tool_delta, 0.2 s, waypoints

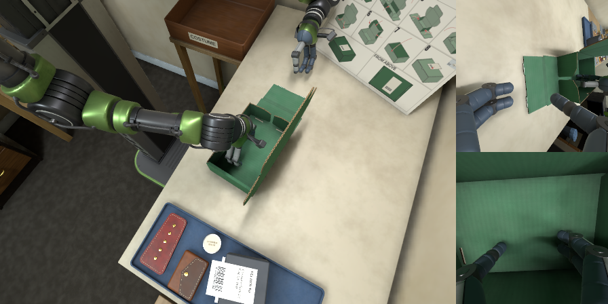R -6 686 280, 9 99 -6, -53 -1 -85, 81, tips 0 -50 145, 12 48 147, -12 48 145. L 191 637 535, -15 71 -69, -57 -63 -53, 53, tips 0 35 133, 12 -35 134, -12 -35 134. Base. Camera 706, -8 93 37, 100 9 0

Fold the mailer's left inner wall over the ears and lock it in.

R499501491501500500517t500487503i500523499m500501506 L501499500500500500499t500500500i500501500m500501500 B500500500
